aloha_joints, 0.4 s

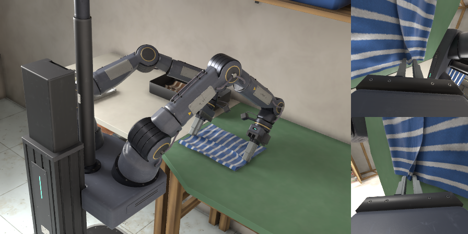R joints 2 52 -28 71 -10 91 -108, 424 -375 22, -63 0 -77, 77 1 -63, 16. L joints -21 79 27 48 -17 99 -41, 421 -121 23, -63 -1 -77, -77 -1 63, 16. Torso joints 417. Base. Camera -805 -975 919, 69 54 -49, 64 -77 7
[-0.365, 1.382, 0.468, 0.843, -0.288, 1.722, -0.715, 0.14, 0.043, 0.907, -0.484, 1.232, -0.175, 1.591, -1.877, 0.15, 0.417, 0.000, 0.000, 0.000]

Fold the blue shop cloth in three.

[-0.375, 1.353, 0.453, 0.861, -0.321, 1.676, -0.719, 0.14, 0.037, 0.873, -0.476, 1.253, -0.168, 1.526, -1.871, 0.15, 0.417, 0.000, 0.000, 0.000]
